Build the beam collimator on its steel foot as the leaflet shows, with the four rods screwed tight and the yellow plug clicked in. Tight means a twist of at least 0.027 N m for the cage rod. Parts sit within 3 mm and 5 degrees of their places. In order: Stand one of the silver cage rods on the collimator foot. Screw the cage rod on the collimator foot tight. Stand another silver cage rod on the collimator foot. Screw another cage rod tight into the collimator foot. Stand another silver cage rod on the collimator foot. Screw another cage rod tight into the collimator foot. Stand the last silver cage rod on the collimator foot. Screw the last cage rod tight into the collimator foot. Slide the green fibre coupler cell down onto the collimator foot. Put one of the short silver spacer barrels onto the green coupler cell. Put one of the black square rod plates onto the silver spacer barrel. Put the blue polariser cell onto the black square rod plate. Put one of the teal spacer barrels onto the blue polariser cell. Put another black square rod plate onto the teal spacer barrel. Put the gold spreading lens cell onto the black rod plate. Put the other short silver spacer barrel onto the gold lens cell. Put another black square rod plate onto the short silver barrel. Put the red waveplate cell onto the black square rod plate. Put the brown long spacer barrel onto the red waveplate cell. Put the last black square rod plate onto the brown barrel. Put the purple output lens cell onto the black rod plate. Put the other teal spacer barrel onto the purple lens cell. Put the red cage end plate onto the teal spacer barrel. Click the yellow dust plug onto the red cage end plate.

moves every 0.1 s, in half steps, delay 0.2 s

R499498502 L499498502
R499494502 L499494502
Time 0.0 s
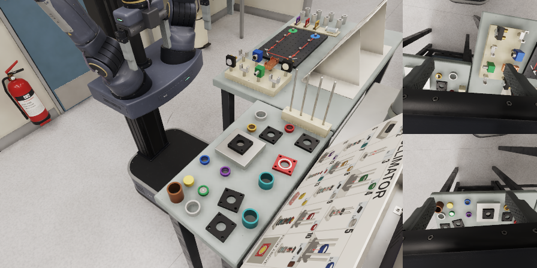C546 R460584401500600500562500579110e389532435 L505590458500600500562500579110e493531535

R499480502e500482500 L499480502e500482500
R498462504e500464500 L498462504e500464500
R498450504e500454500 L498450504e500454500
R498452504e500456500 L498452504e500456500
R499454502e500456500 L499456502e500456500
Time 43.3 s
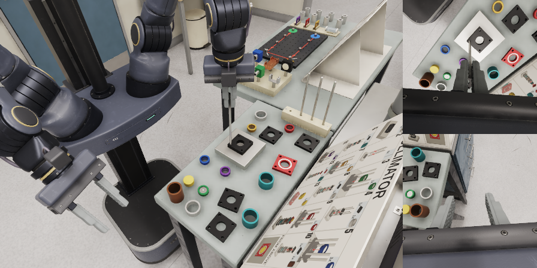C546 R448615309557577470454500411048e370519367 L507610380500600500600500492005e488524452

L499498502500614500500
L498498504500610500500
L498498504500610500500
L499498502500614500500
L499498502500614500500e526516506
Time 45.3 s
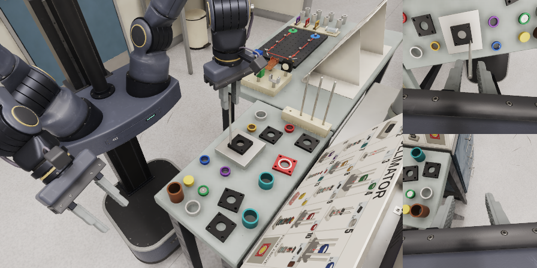C546 R448615309557577470454500411048e370519367 L507610381500600500416500445022e500531456

L497484501500482500500
L497468503500460500500
L498450504500436500500
L501440503500418500500
L508444506500406500500
L519460512500400500500
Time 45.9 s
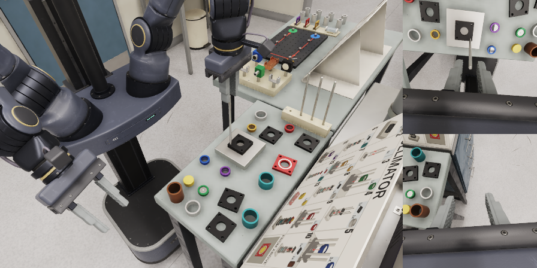C546 R448615309557577470454500411048e370519367 L507603381500600500440500420022e497529457

L532480518500394500500
L541496522500392500500
L546504524500396500500
L547506527500394500500
L546506526502396501500
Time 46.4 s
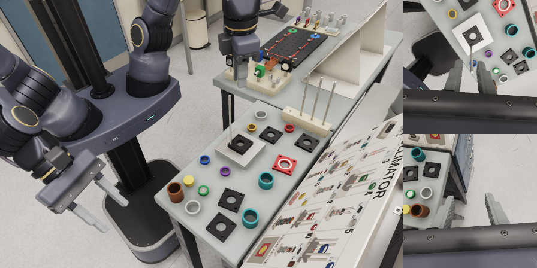C546 R448615309557577470454500411048e370519367 L514596384500600500521500402022e492526458

L546506524502394501500
L548506525501392498500
L546506526501396498500
L544506525500396500500
L546508526500396500500
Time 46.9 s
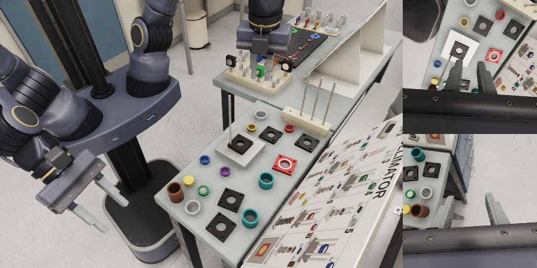C546 R448615309557577470454500411048e370519367 L528598390500600500596500473022e491525458

L546506524501394498500
L546506524501394498500
L544506523500396500500
L546506526500394500500
L546506526500396500500
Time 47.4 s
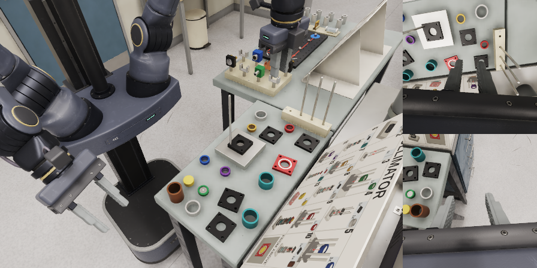C546 R448615309557577470454500411048e370519367 L541600396500600500576500565022e492526456

L546506526500396500500
L544506525500396500500
L544506523501396498500
L543504522501404498500
L537504520500414500500
